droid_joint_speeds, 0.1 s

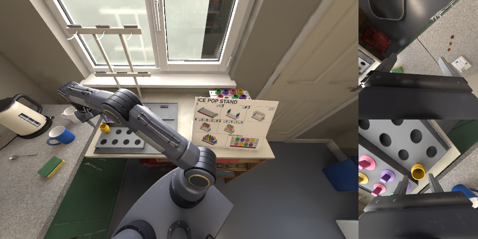R joints -28 66 -21 41 0 80 19, 626 -10 135, 0 0 -100, 0 100 0, 52. L joints 28 1 2 81 -18 89 -28, 343 465 321, 0 0 -100, 0 100 0, 110. Torso joints 582. Base. Head -45 53. Camera 26 -51 688, 43 -43 -79, -70 -71 0

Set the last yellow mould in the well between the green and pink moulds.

[0.04, 0.12, 0.02, 0.12, 0.00, -0.25, 0.01, 0.52, 0.00, 0.00, 0.00, 0.00, 0.00, 0.00, 0.00, 0.00, 0.000, 0.000, 0.000, 0.00, 0.00, 0.00]
